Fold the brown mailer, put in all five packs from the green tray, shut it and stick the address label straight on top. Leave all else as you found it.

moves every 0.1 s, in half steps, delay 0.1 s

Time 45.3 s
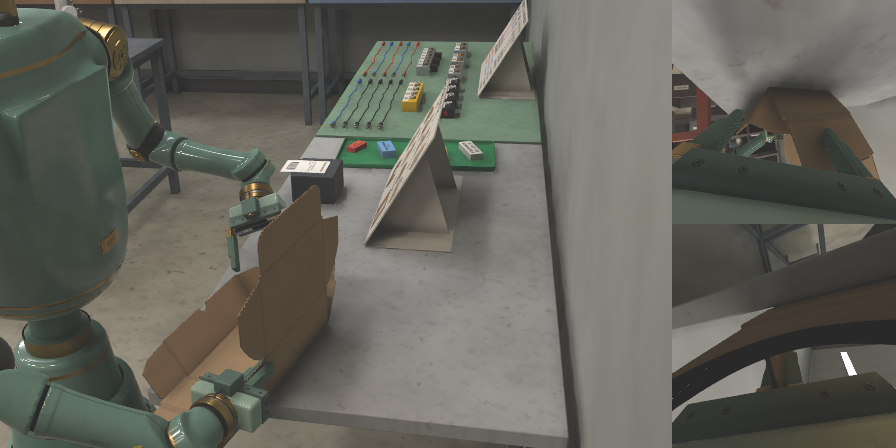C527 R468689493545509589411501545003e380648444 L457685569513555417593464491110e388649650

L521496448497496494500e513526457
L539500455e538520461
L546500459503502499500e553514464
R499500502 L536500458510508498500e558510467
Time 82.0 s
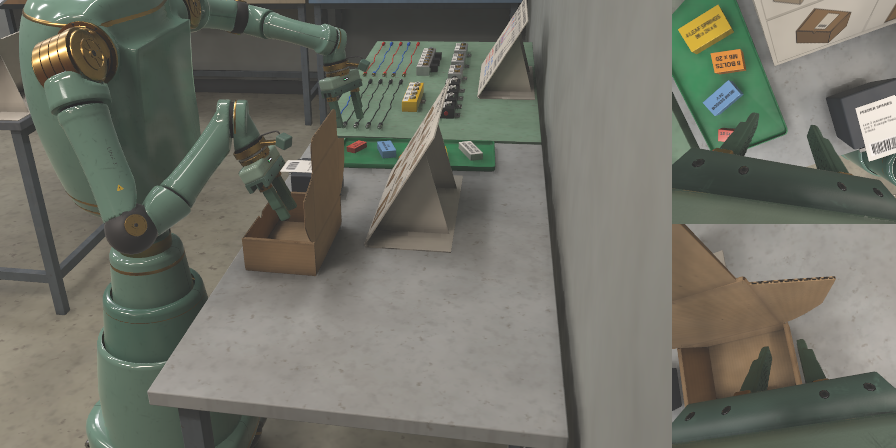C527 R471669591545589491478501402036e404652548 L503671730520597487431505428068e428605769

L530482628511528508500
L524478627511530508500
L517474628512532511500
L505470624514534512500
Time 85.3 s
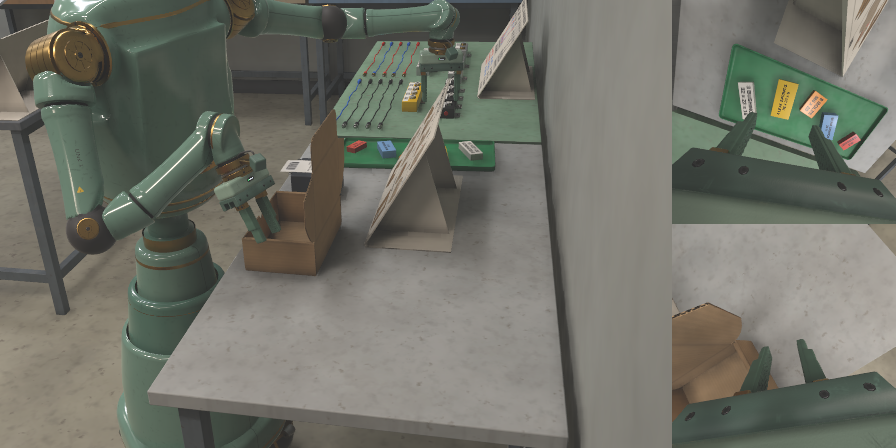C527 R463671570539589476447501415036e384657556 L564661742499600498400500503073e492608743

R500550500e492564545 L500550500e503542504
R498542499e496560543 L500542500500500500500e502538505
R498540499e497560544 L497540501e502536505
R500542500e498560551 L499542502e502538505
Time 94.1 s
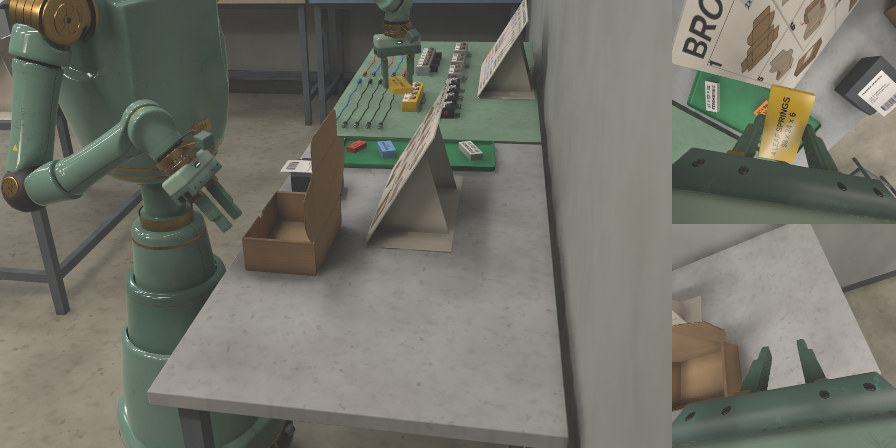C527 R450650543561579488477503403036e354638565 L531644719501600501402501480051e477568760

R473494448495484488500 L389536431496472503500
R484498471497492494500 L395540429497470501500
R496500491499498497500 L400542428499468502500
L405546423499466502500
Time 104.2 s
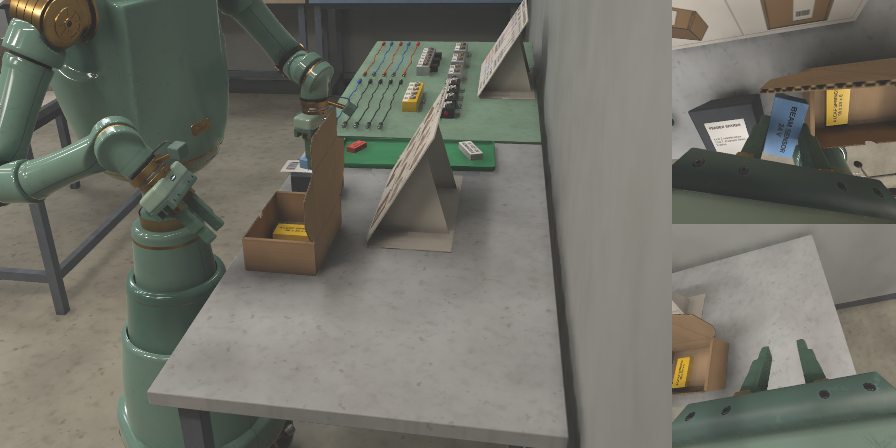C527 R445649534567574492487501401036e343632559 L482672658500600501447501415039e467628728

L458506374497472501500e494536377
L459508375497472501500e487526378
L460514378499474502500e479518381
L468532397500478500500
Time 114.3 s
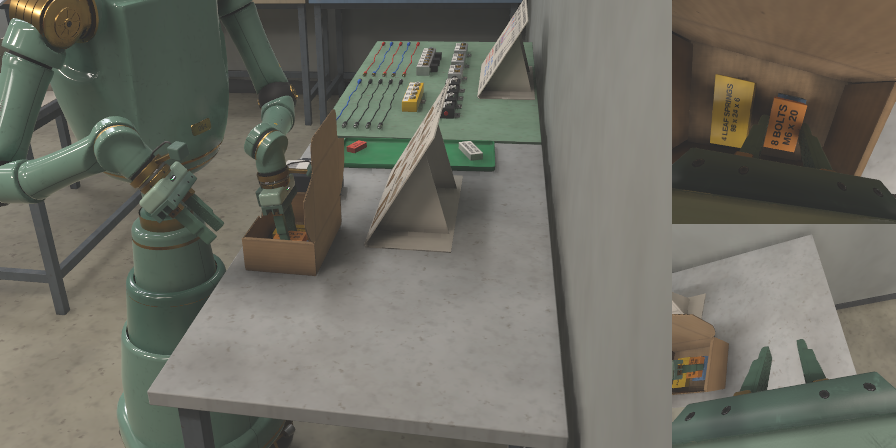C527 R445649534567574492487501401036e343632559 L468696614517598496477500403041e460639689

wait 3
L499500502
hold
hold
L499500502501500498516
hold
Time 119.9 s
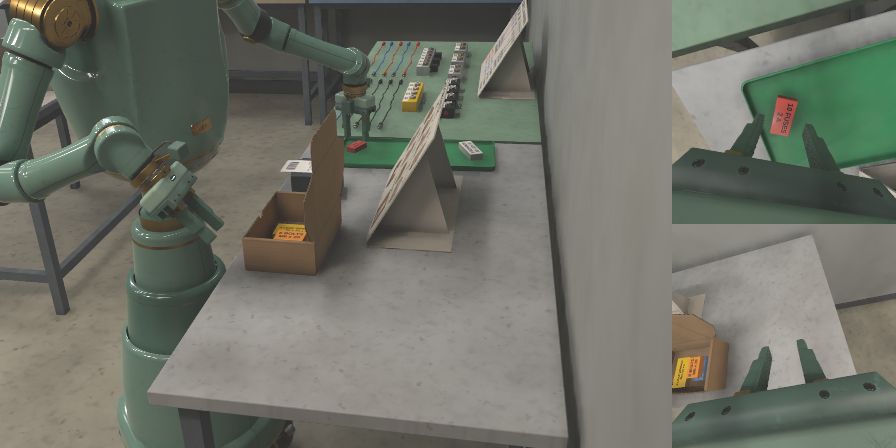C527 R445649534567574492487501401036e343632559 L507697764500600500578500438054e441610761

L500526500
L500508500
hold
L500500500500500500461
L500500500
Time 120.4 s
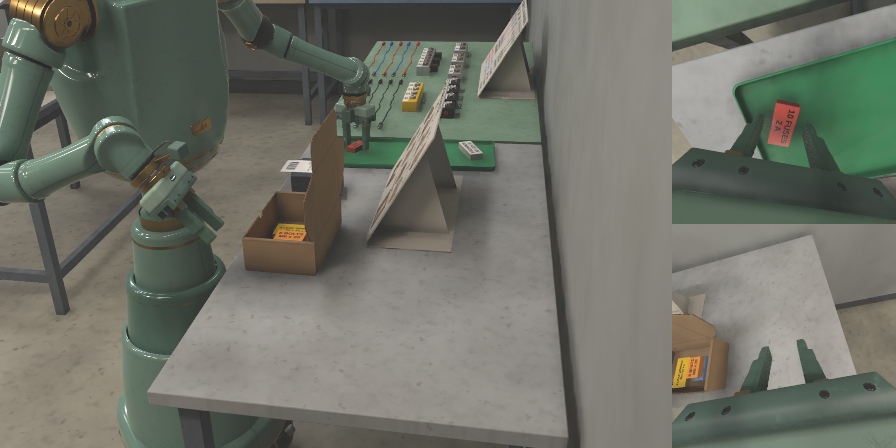C527 R445649534567574492487501401036e343632559 L507702763500600500578500437054e442613758

hold
hold
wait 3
L500498500
L499496502
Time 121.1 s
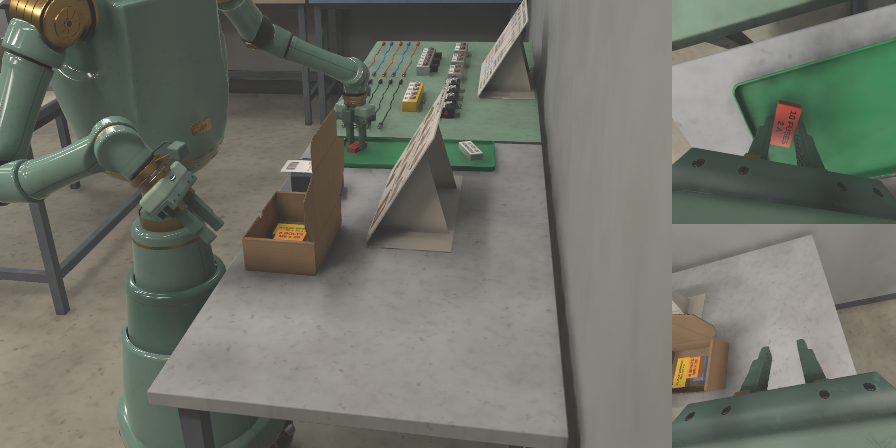C527 R445649534567574492487501401036e343632559 L507702763500600500578500437029e442613758

hold
hold
hold
L501474498
L500444496e483476520
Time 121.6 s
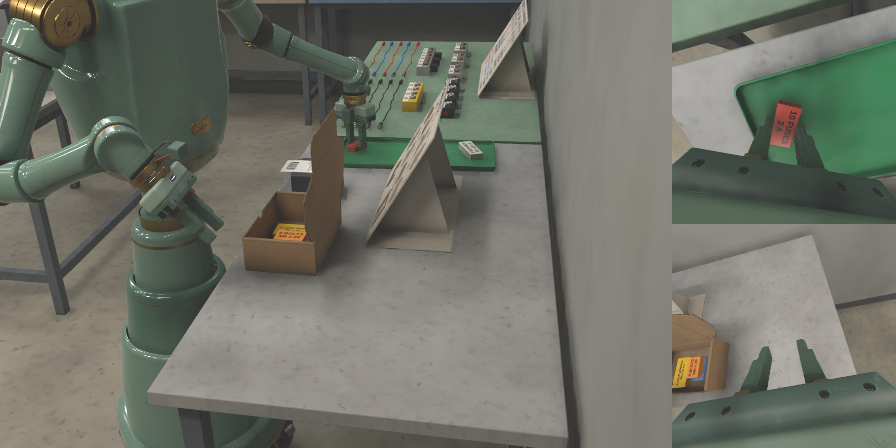C527 R445649534567574492487501401036e343632559 L507701764500600500578500437029e442613758

L498418486500502500500
L494408468500508500500
L489428426499518502500
L482456387499526502500
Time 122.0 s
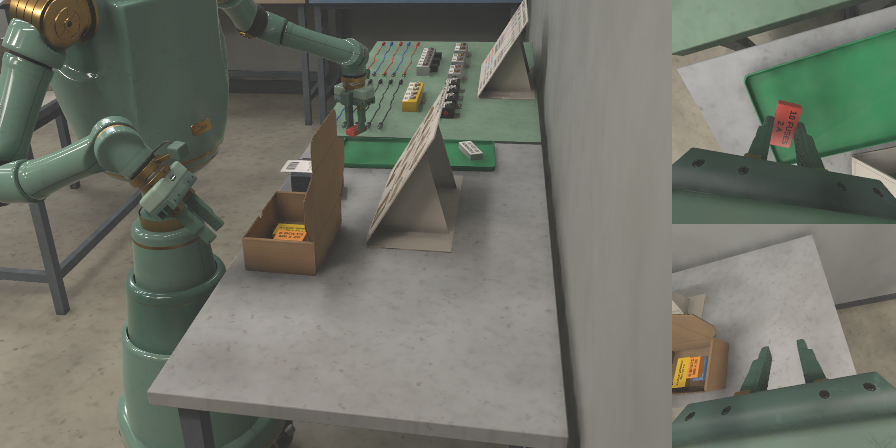C527 R445649534567574492487501401036e343632559 L506686760501600501576500436029e437605764

L478468369499532502500
L473472366499532502500e518494500
L469472369497532501500e529498497
L467472370497534501500e543496495
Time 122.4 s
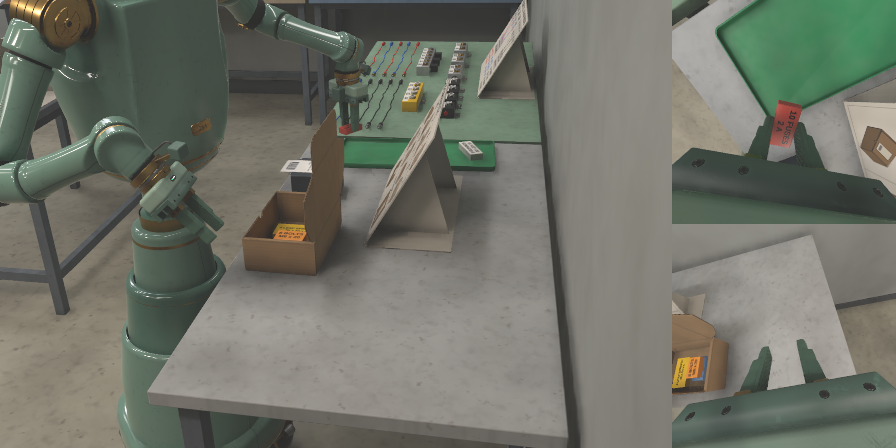C527 R445649534567574492487501401036e343632559 L502678735501600501561501421029e439602765

L462474370499534502500e557498491
L458474370499534502500e564506481
L453478369496534503500e566522469
L452482371496532503500e561546453
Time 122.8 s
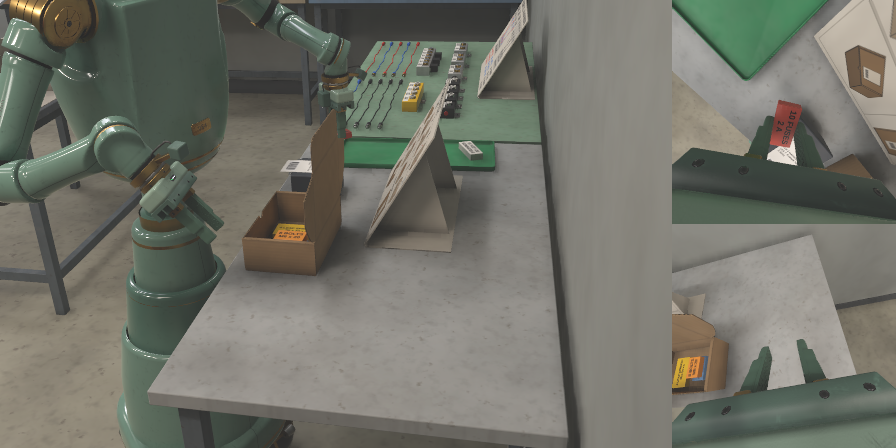C527 R445649534567574492487501401036e343632559 L494672707501600502540501408029e450602763

L452486371497530501500e550572431
L455490370497530501500e540586410
L459496370499528502500e535588394
L460500369499528502500e531582381
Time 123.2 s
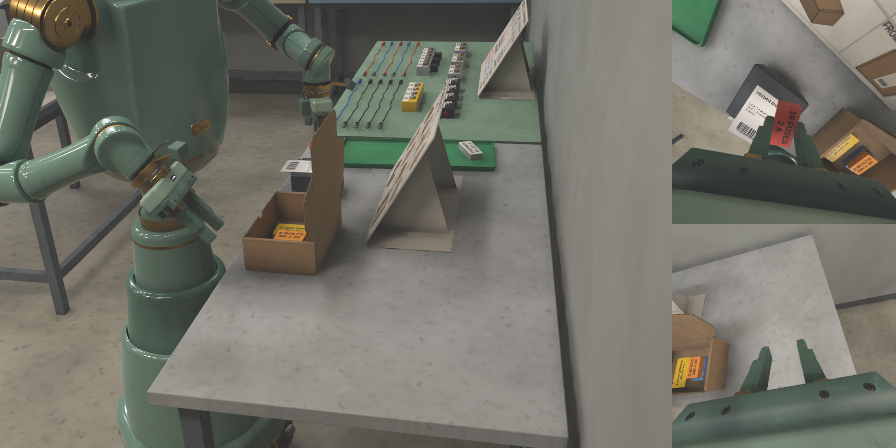C527 R445649534567574492487501401036e343632559 L484669680500600501518501402029e461616749

L465504369497526501500e525568375
L467508368498524499500e520556371
L469512369500522500500e510546368
L469514369499522502500e501534369
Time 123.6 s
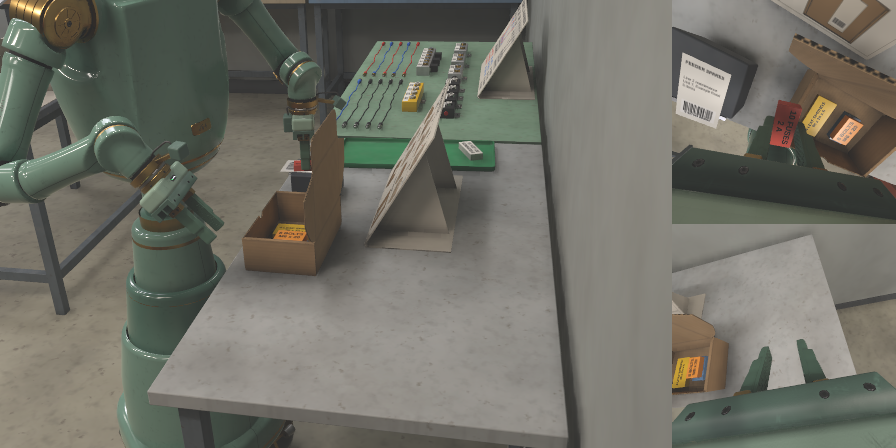C527 R445649534567574492487501401036e343632559 L477670656500600501500501400029e467631722

L472514368497522501500e492524372
L475520374497520501500e483516381
L479538399497514501500e476510408
L484556426497510501500
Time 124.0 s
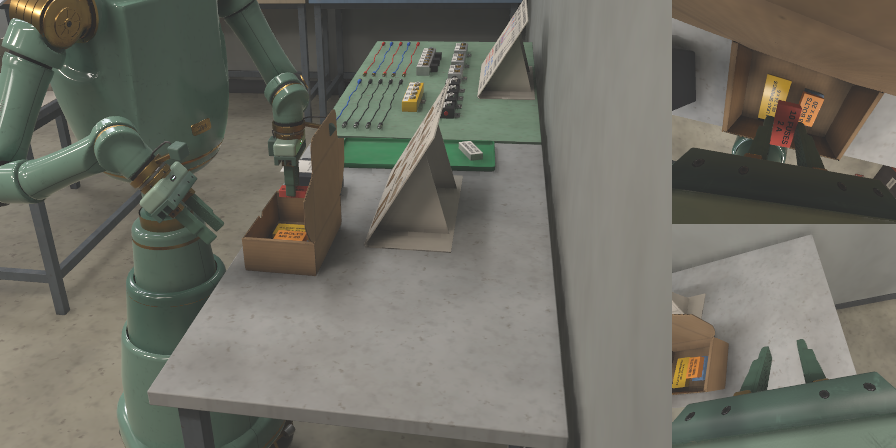C527 R445649534567574492487501401036e343632559 L470674624500600502482501402029e466637693

L493564462496506498500
L498562490
L499552502
L500538504
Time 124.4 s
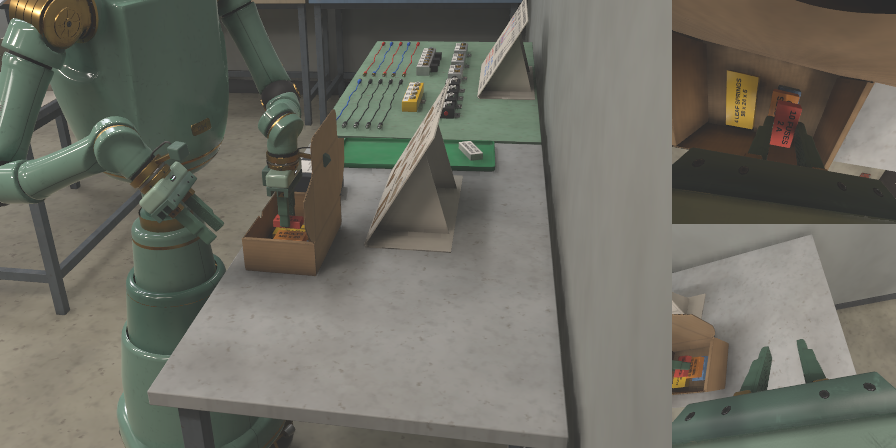C527 R445649534567574492487501401036e343632559 L468685614501600501476501403029e462638685

L500522504
hold
hold
hold
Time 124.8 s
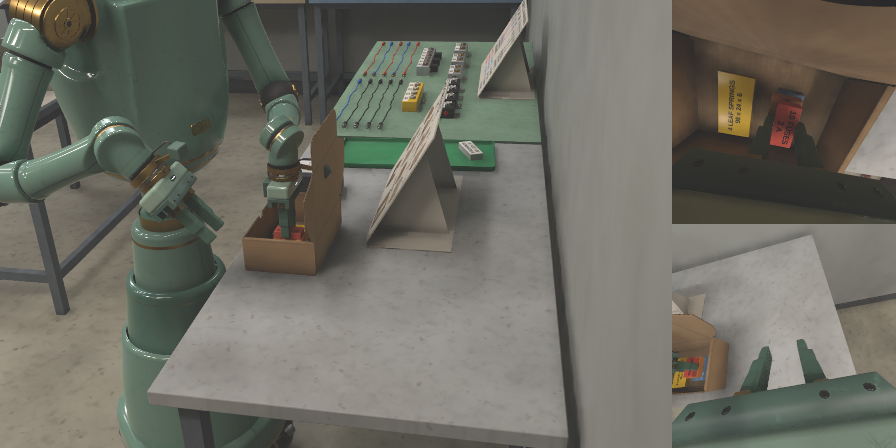C527 R445649534567574492487501401036e343632559 L468692614501600500476500403029e461638686

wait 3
L499502502
hold
hold
L499502502499500502516
hold
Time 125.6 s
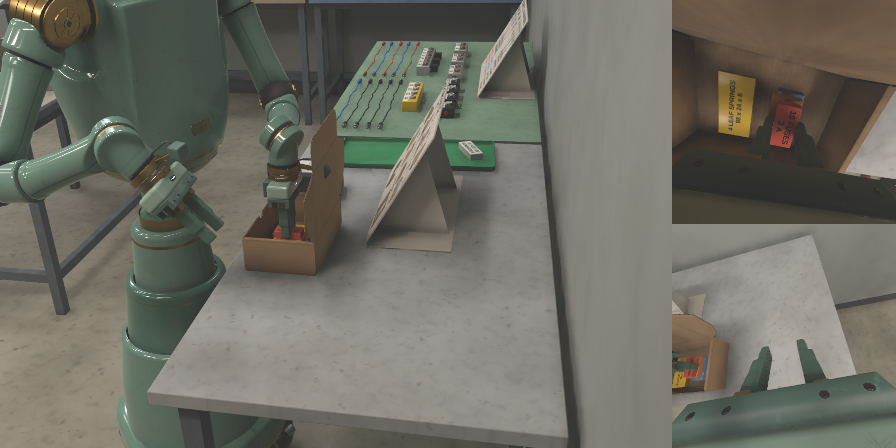C527 R445649534567574492487501401036e343632559 L468692614501600500477500403033e461638686

hold
hold
L500484500
L500458500
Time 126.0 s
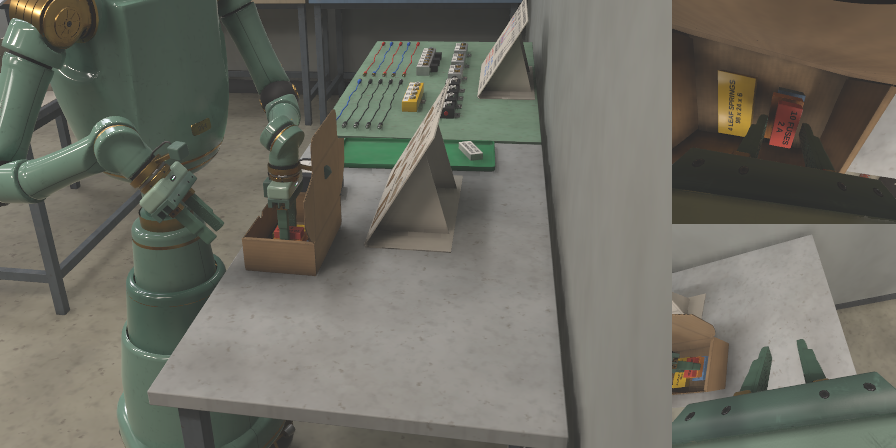C527 R445649534567574492487501401036e343632559 L468692614500600500477500403045e461638687

L502430513502498501500
L509410534502494501500
L519416567503488499500e528492546
L529436601503482499500e556474588
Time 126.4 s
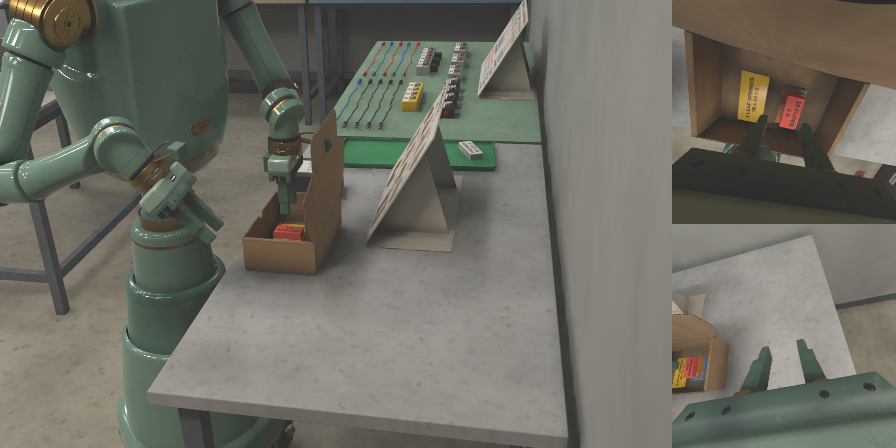C527 R445649534567574492487501401036e343632559 L469679617500600500479500402045e462638688

L535454622503478499503e569456618
L539462633503476499500e567440630
L539464633504476500500e544436631
L540464631504474500500e519434627
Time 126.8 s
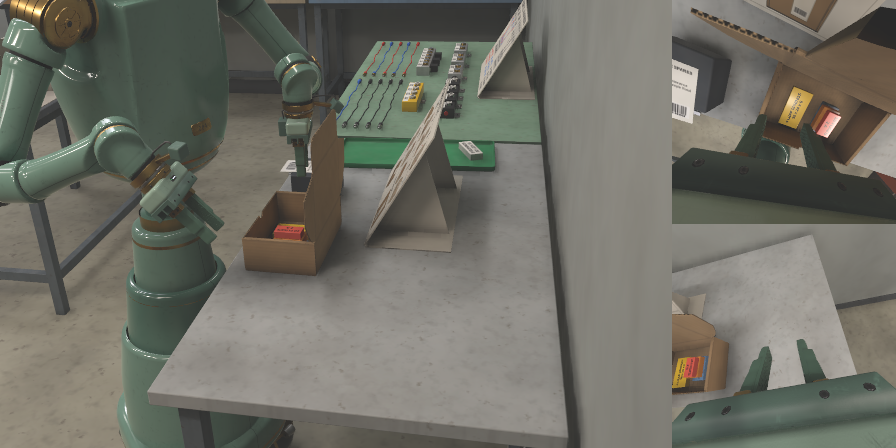C527 R445649534567574492487501401036e343632559 L477666645502600501496501400048e475630711

L542464630504474500500e503426628
L547468631505472498500e492416624
L551470628505470498504e487400620
L554470630503470499500e482378612
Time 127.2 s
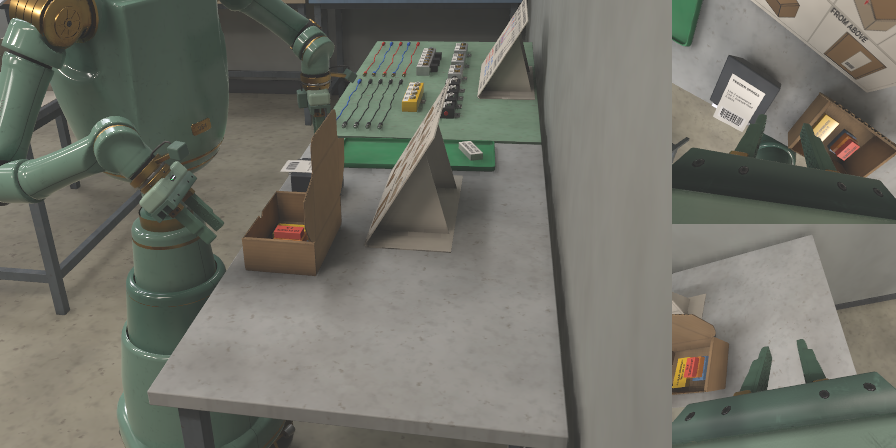C527 R445649534567574492487502401036e343632559 L487659673502600503517503401048e476614739

L549474609503474499500e484380586
L538480579504480497500
L530486559503482499500
L529490553503484499500
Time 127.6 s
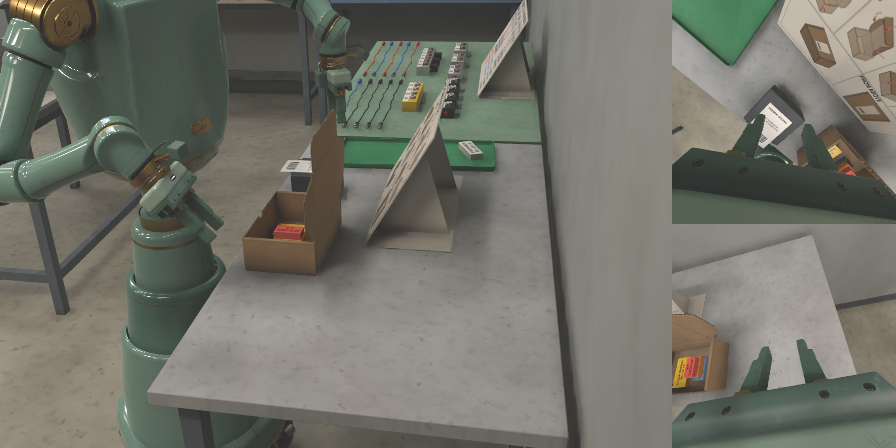C527 R445649534567574492487501401036e343632559 L495654692502600505533504406052e473590758

L529490553503484499503e539336494
L542488571502476501500e541308469
L564482599503464499500
L579478616504454497500
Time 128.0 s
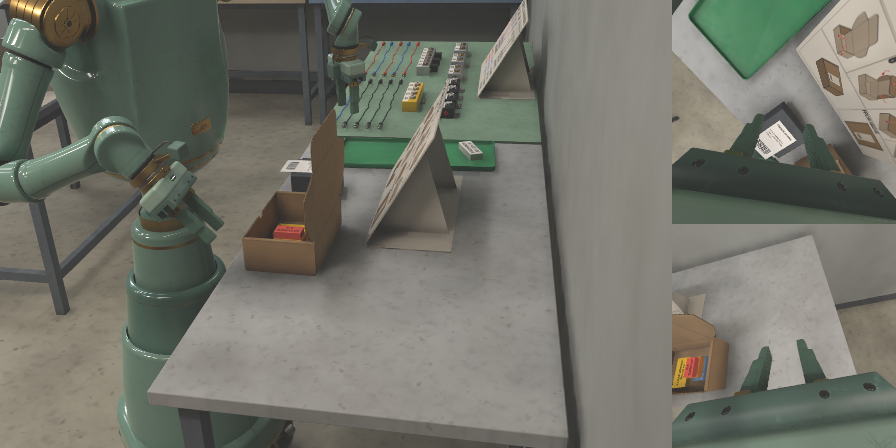C527 R445649534567574492487501401036e343632559 L505652708501600507550506413055e479558757

L578480618504450497504
L578482618505446496500
L578484613505440496500
L578484615506432497500
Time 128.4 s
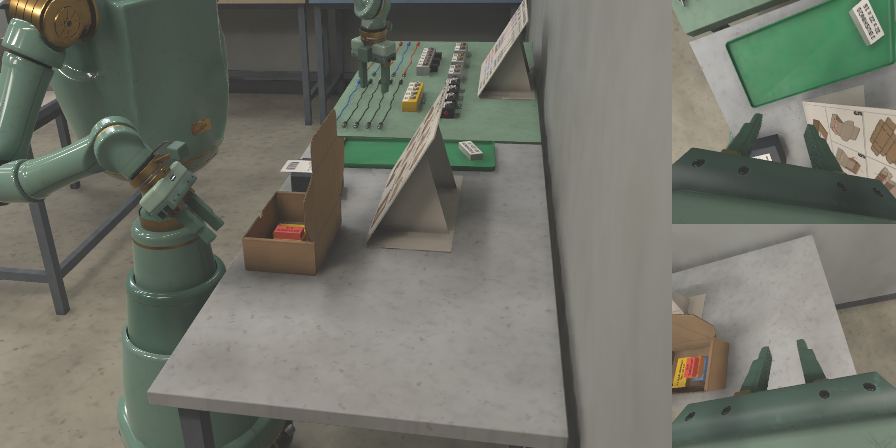C527 R445649534567574492487501401036e343632559 L520648731501600510576506435059e477543755

L572484617506426497500
L566480620507420495500
L555478619509414496500
L544478611508414497500
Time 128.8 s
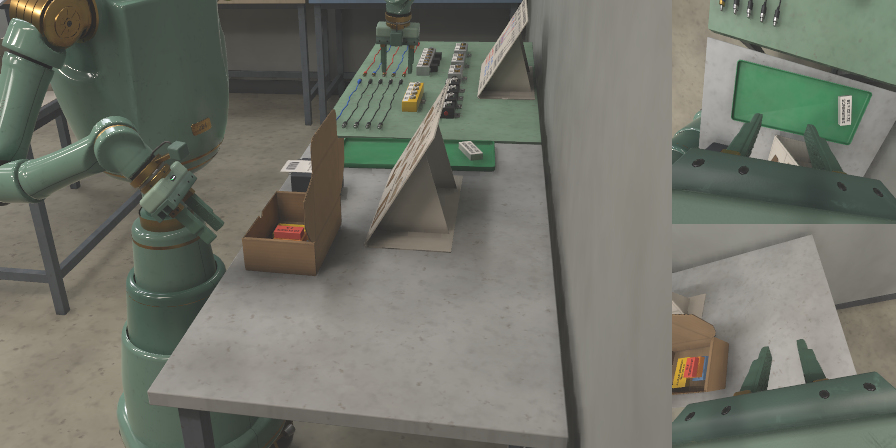C527 R445649534567574492487501401036e343632559 L537643759497599514600504492059e478547755

L532478603506420497500
L521482585506432497500
L511486565505448498500
L506494537504470500500
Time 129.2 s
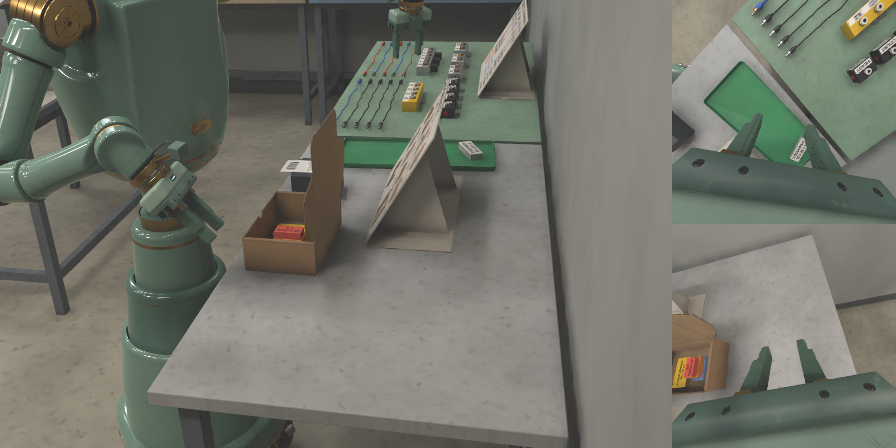C527 R445649534567574492487501401036e343632559 L544638779492599514589501545059e483556754

L502498513503488499500
hold
L497500501
hold
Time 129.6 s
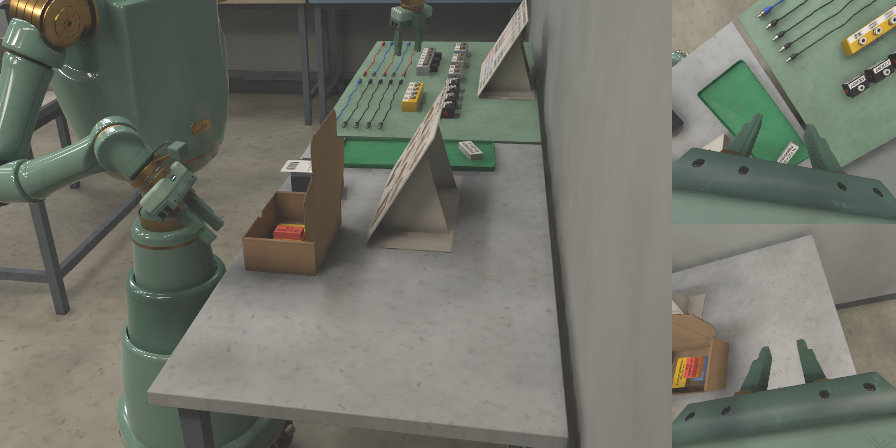C527 R445649534567574492487501401036e343632559 L545637782491599515585500553059e485558752

hold
B499503494
B495508482
B491516468
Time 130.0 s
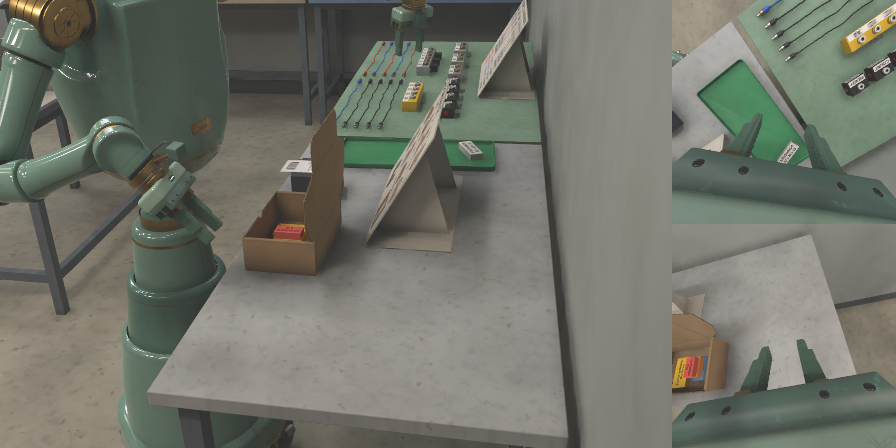C527 R444649534567574491486502401036e342632560 L546637780491598515585499552059e486558752

B487522456
B485527445
B484530439
B483531439
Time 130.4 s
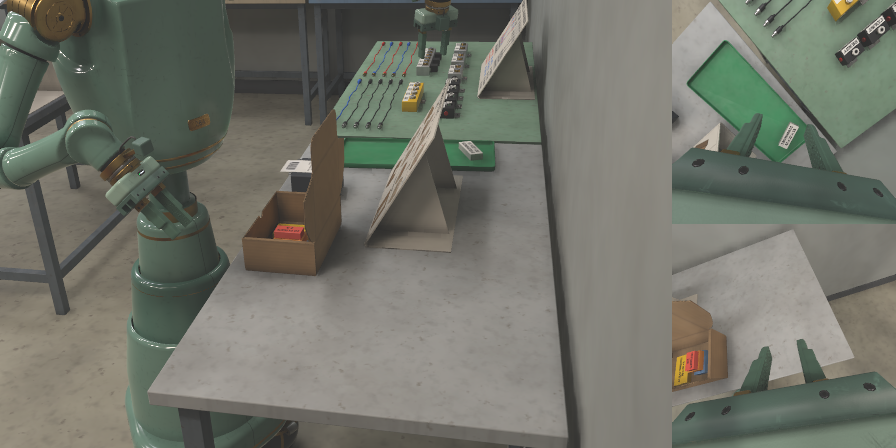C527 R430649539565574483474501403036e332632577 L561637771493598516591500541059e498558750

B484530441
B486527447
B488521458
B492514472
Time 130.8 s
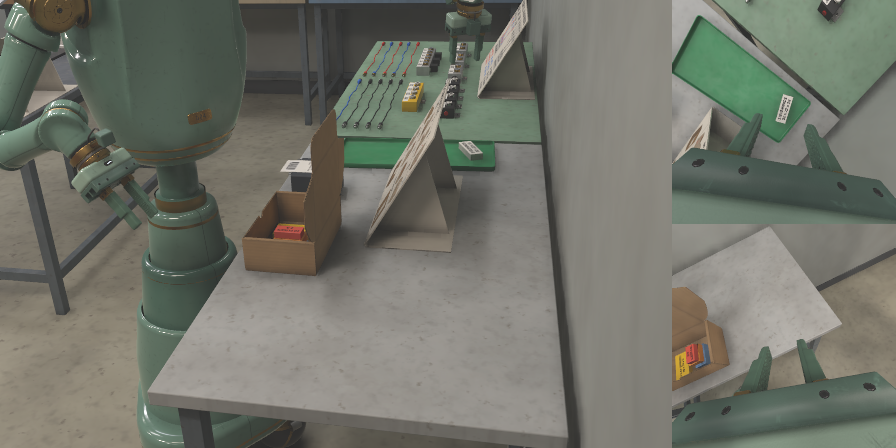C527 R410649549561574471456501410036e322632603 L583637753496598517597500523059e516558744

B496506487
hold
hold
hold
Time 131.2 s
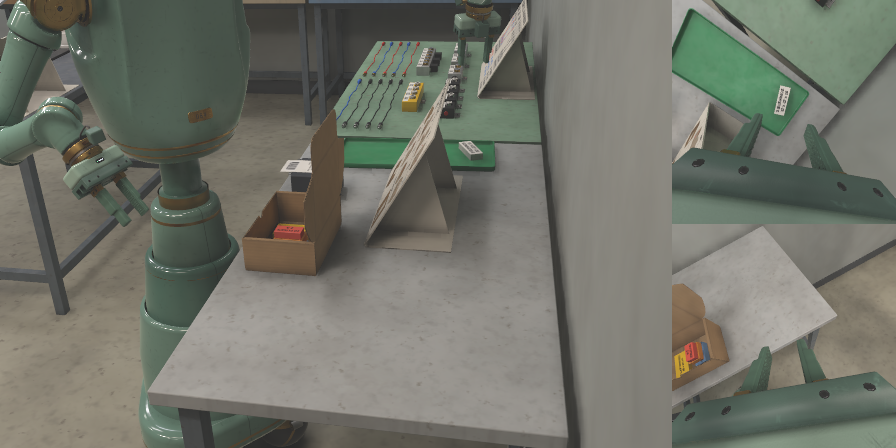C527 R406649551560574469453501412036e319632611 L586637749497598517598500520059e520558742

hold
hold
hold
hold
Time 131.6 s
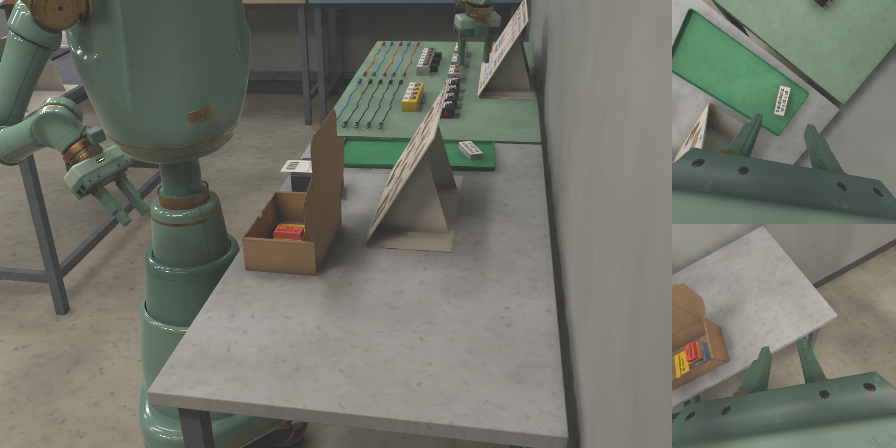C527 R406649551560574469453501412036e319632611 L586637749497598517598500520059e520558742

R500502500 L500502500
R500510500e482494484 L500510500e499512502
R500522500e469494473 L500520500e500526504
R500534500e468502470 L500532500e499540506
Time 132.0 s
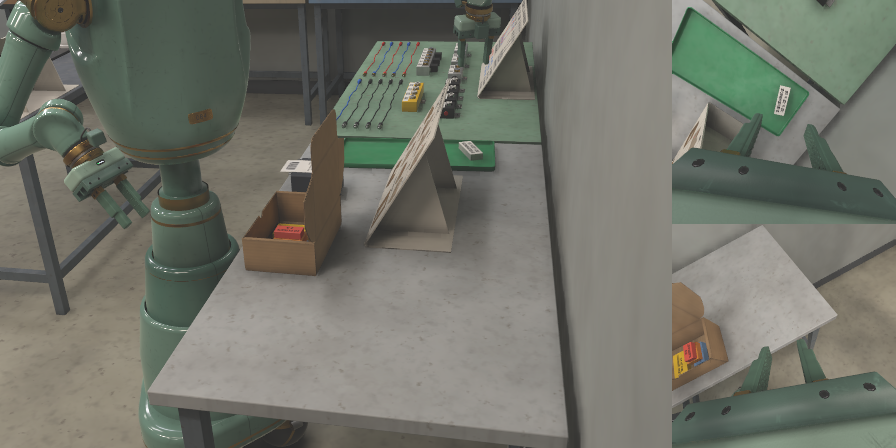C527 R406651551560574469453501412036e318632610 L586639749497598517598500520059e520559742

R500542500e473510474 L500542500e501544503
R499552502e475514478 L499554502e502550501
R499548502e481518481 L500550500e502548501
R500544500e487522482 L500542500e500548504
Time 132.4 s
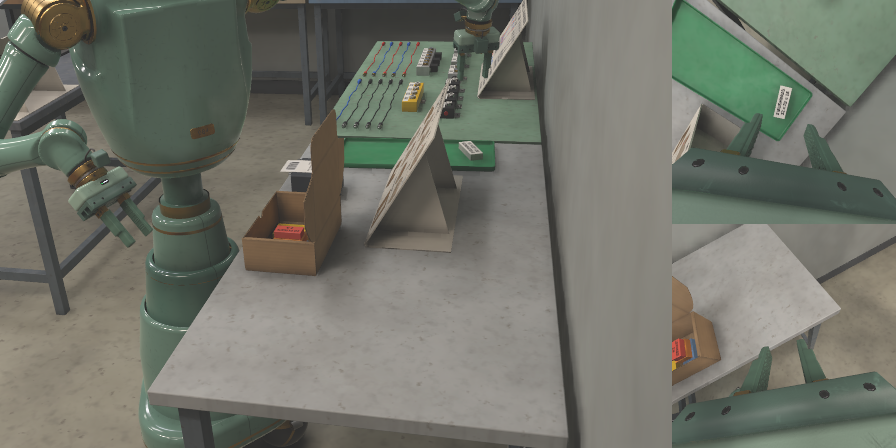C527 R406661551560574469453501412036e312634604 L586649749497598517598500520059e520568743

R498544499e489524483 L500542500e500550504
R498544499e490526486 L500544500e499550506
R500542500e490526484 L500544500e499550506
R500540500e490524484 L500542500e499550506
